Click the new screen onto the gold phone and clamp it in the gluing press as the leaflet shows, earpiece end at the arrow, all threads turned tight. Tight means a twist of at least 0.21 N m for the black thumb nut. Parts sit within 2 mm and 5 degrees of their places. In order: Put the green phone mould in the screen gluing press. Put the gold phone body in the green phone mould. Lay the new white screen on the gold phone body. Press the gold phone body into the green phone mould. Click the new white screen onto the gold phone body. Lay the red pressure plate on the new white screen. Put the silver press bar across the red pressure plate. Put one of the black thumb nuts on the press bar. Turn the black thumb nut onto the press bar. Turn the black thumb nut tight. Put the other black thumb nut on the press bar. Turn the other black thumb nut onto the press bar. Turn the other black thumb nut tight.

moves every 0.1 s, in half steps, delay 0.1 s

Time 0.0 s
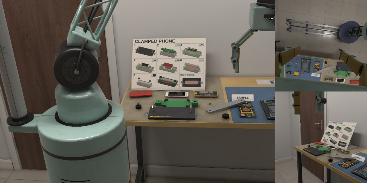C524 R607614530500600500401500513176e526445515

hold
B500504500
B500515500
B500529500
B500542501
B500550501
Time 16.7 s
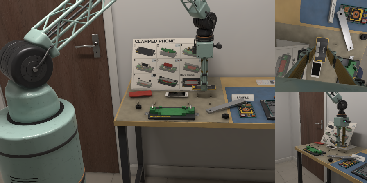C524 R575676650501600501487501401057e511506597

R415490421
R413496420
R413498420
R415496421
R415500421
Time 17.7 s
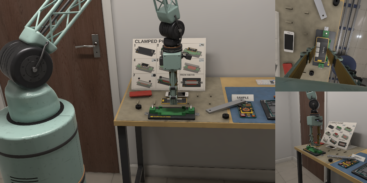C524 R532676611501600501487501401057e499481585

R494528494
R499514499
hold
hold
hold
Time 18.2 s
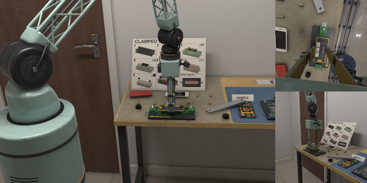C524 R530683608500600500487500401057e502486587

hold
R501502501
R501506501
R501510501
R501510501
R501510501501498499500
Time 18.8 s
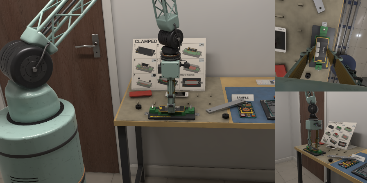C524 R530685609500600500487500401057e503487587

R500510500
R500510500
R500510500
hold
hold
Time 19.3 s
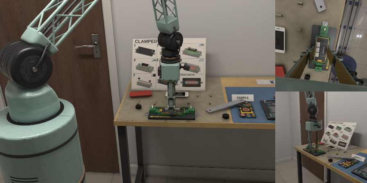C524 R530687609500600500487500401057e504489588

hold
hold
R499502499500502500512
hold
R500502500500500500500
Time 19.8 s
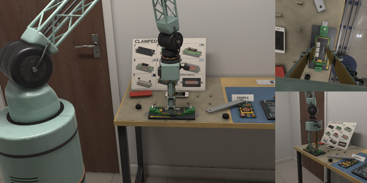C524 R530687609500600500487500401060e505489588

hold
R500492500
R500480500
R503474517
R510476548
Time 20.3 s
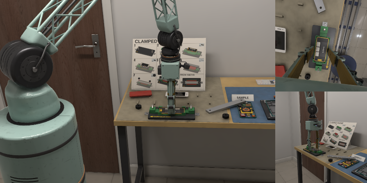C524 R530685609500600500487500401069e504488588

R516484579
R521490597
R525494607500502500503
R527496611501502499503
R524498608503502500503
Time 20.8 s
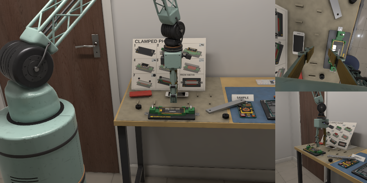C524 R535681632500600499486499401071e498490596

R521498603
R519500590504502498500
R516502573
R513506553
R509508534
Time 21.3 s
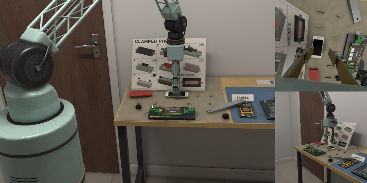C524 R540681657500600498485498401072e495498608

R505506518
hold
R500502500
hold
hold
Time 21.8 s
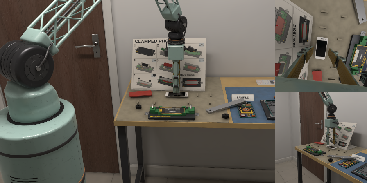C524 R541682660500600500485500401072e495501610

hold
R500508500
R500518500
R500530500
R500532500
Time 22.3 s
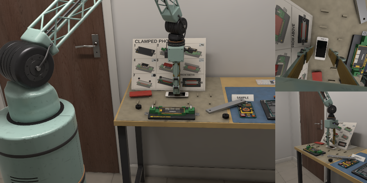C524 R541684660500600500485500401072e496502610

R500528500
R500518500
hold
hold
R500500500
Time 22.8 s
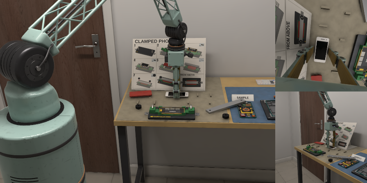C524 R541690660500600500485500401072e498506612

R500502500500500500476
hold
hold
hold
hold
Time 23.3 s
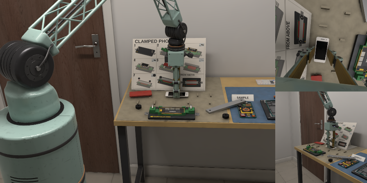C524 R541690660500600500485500401057e498507612

hold
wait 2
R500486500
R500470500
R499454499
R498450496
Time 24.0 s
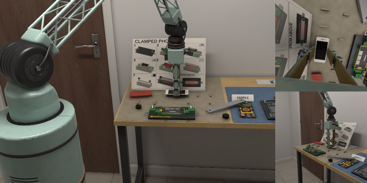C524 R541686660500600500485501401056e497504611

R495462482499510501500
R494482466499522501500
R492496459499536501500
R492498456499552501500
R492498459499568501500
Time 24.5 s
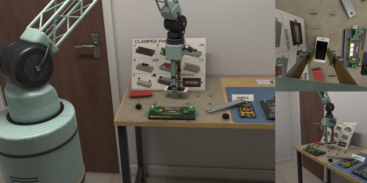C524 R540679652500600500464500407056e495496606

R491498461499578501500
R491498461497582500500
R491500461497582500500
R492500462499582501500
R492500462500582500500
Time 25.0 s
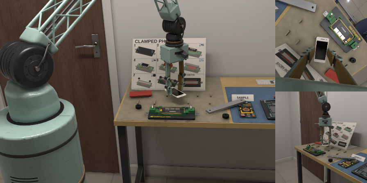C524 R537679642500600500410500456056e496492601

R492498462499582501500
R491500463499582501500
R492500462499582501500
R492500462497582500500
R491500461499582501500
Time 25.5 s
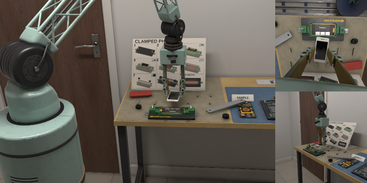C524 R535679631500600501405500532056e497488596

R492500462499582501500
R492500462499582501500
R492500462497584500500
R491502461497584500500
R491504461500580500500
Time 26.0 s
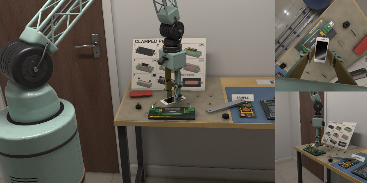C524 R533679621500600500457500590056e498486591

R490506458500572500500
R490510458499556501500
R491512461499542501500
R494516472499524501500
R497518483497510500500
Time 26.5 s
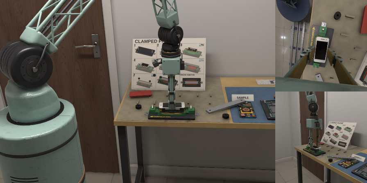C524 R530681610500600501510499599056e501484587

R498514493
hold
hold
hold
R500500500
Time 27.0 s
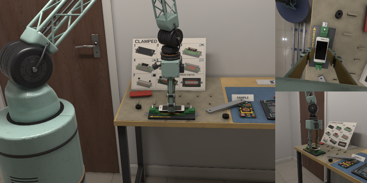C524 R530684609500600499512501599056e503486587

R500502500
R500504500503502500500
R501506501
R503508500
R500510500
R500508500
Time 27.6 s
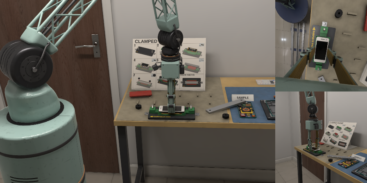C524 R530685609500600500513500599056e504487587

R500508500
R500510500
R500510500
R500514500
R500516500
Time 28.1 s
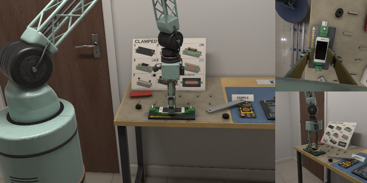C524 R530686609500600500513500599056e504489588

hold
hold
R500510500
R500506500
R500504500
hold
hold
R500500500
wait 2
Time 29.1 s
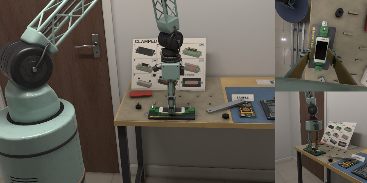C524 R530686609500600500513500599056e504488588

hold
R500500500500500500512
hold
hold
hold
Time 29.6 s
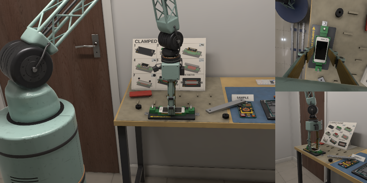C524 R530686609500600500513500599069e504488588

hold
R500496500
R500490500
R500486500
R500488500
R500492500
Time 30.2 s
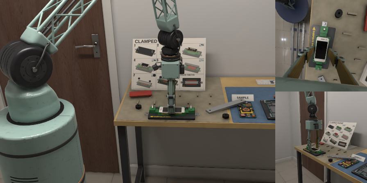C524 R530684609500600500513500599069e503487587

hold
hold
R500502500500500500487
hold
R500500500
hold
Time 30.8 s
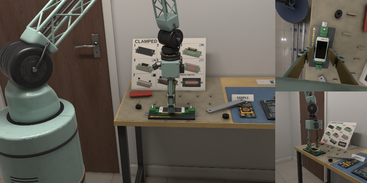C524 R530684609500600500513500599069e503486587

hold
hold
R500500500500500500480
hold
hold
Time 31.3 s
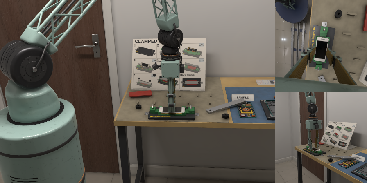C524 R530684609500600500513500599047e503486587

hold
R500500500500500500490
hold
hold
hold
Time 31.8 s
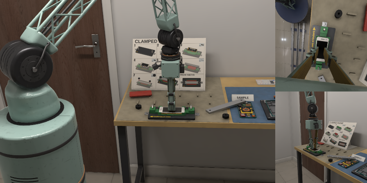C524 R530684609500600500513500599026e503486587

hold
R500506500
R500510500
R500512500
R500508500
R500508500
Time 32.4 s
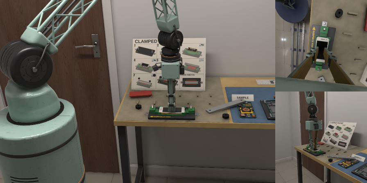C524 R530685609500600500513500599026e504488588

R500512500
R500516500
R500520500
hold
R500520500
hold
R500518500
R500510500
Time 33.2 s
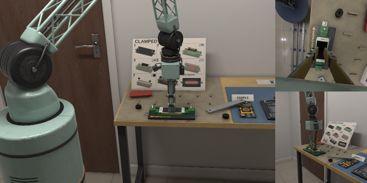C524 R530686609500600500513500599026e504488588

R500500500
R500490500
R500482500
R500486500
hold
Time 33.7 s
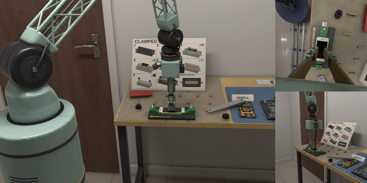C524 R530683609500600500513500599026e503486587

hold
hold
R495492509
R486486520
R473484540
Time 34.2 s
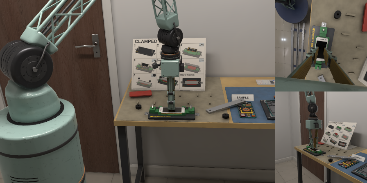C524 R529682610500600501513499599026e502485587

R459490560500498500511
R447494579499496501500
R439496591500494500522
R436498596500490500500
R434500595501488501511
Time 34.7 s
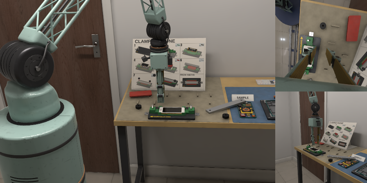C524 R516680629501600499510501600048e490484598

R436500596501488501500
R434500595503488503512
R437500592503488503500
R444502585504490501504
R452502570504492501500
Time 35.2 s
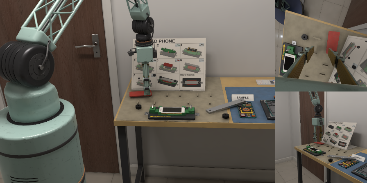C524 R499680654501600498498502600071e474487614

R463502556
R475506537
R486508523
R492506509
hold
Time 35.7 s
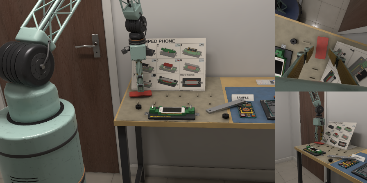C524 R492681666501600499496501600071e466490622

hold
hold
R500508500
R500518500
R501528501
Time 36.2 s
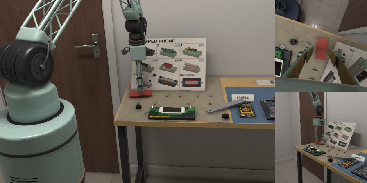C524 R491682666500600500496500600071e467490622

R501530501
R500526500
R500520500
hold
hold
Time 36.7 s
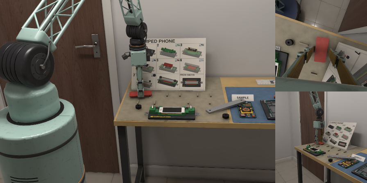C524 R492689666500600500496500600071e468496625

R500500500
R500500500500500500476
hold
hold
hold
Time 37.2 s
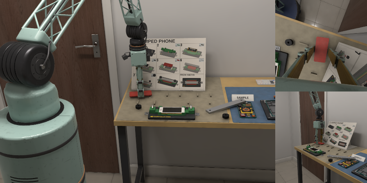C524 R492689666500600500496500600064e469496625

hold
hold
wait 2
R500488500
R503472497
R508448486
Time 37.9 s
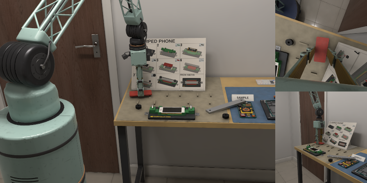C524 R492687666500600500496500600056e468495625

R519436471
R537442444
R553458421499502501500
R563478408499506501500
R564490404497508500500
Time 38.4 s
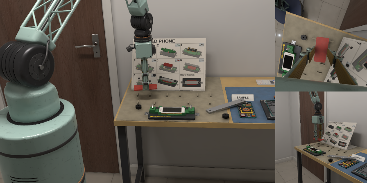C524 R501673652500600502497498600056e471483612

R566498402496510499500
R566498402496512499500
R564496404496512499500
R564500404496512499500
R563508408496510499500
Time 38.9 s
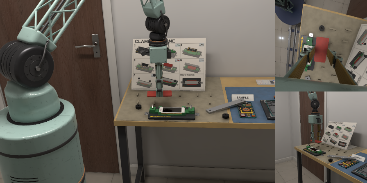C524 R518672626500600501507499600056e486478595

R556518415496510499500
R542532438
R527542460497504497500
R515540481
R504530493
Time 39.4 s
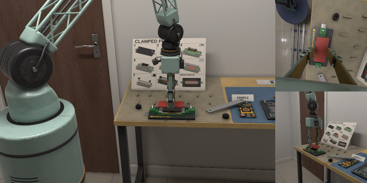C524 R530680609499600501514500599056e500482585

R500514500
R500506500
hold
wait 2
R501502501
R501506501
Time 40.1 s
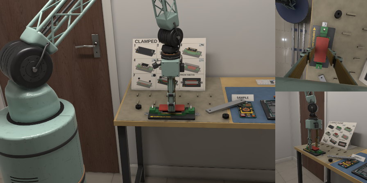C524 R530682608500600500513500599056e502485587

R501508501
R500508500
R500508500
R500508500
hold
